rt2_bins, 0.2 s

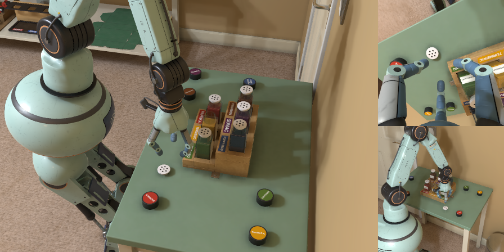R 271 -220 87, 0 1 -100, 91 42 0, 56, tips 0 -36 146, 31 18 146, -31 18 146. Base. Camera 318 -1093 954, 0 74 -67, 100 0 0

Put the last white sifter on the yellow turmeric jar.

0 114 122 108 128 128 124 154 128 128 128 128 128 128 128 128 128 128 128 128
